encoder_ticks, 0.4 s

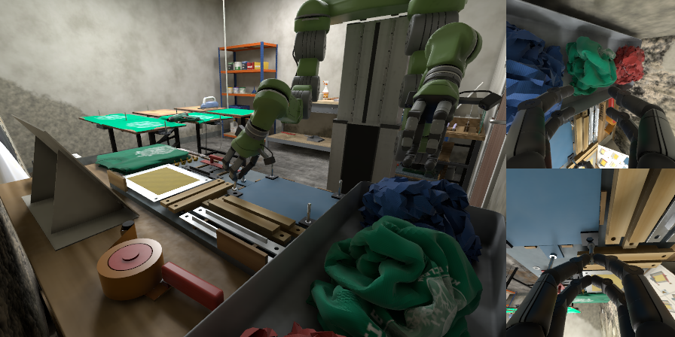R joints -21 18 44 42 88 147 131, 572 -147 101, 1 -53 -85, 100 0 0, 2, tips 19 -7 147, 18 11 147, -18 6 146, -18 -4 146. L joints 18 16 -5 141 131 149 -69, 520 290 226, 64 1 -76, 76 1 64, 49, tips 18 33 146, 18 -32 146, -18 -32 146, -18 33 146. Torso joints 718. Base. Camera 1051 349 356, -71 -62 -33, -66 75 -1
1814,2252,2547,2529,3048,3721,3533,2,19,-7,147,18,11,147,-18,6,146,-18,-4,146,2250,2234,1995,3650,3538,3739,1257,49,18,33,146,18,-32,146,-18,-32,146,-18,33,146,718,0,0,2048

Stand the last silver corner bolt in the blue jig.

1814,2258,2526,2531,3057,3711,3548,0,19,6,141,18,-8,138,-18,-7,139,-18,11,138,2250,2233,1995,3650,3539,3739,1258,49,18,33,147,18,-33,146,-18,-33,146,-18,33,146,718,0,0,2048
